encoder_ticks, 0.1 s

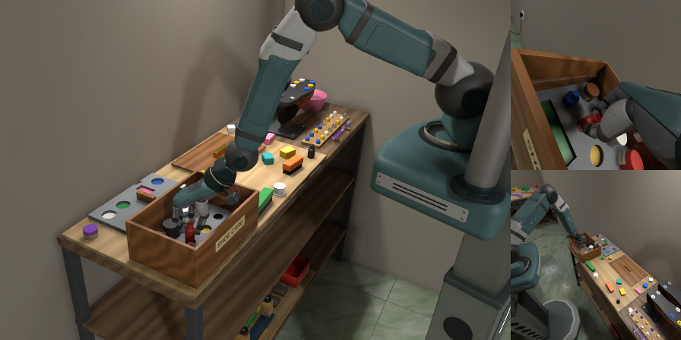R joints -40 57 106 -22 0, 479 376 70, 2 2 -100, 76 64 3, 9, tips 15 29 124, 15 62 125, 6 44 64. Torso joints 770. Base. Camera -247 961 774, 58 -65 -50, -73 -69 4
1589,2702,3252,1800,2051,9,15,29,124,15,62,125,6,44,64,770,0,0,2048

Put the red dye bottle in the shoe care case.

1588,2707,3251,1795,2053,0,17,44,120,17,49,120,6,44,64,770,0,0,2048
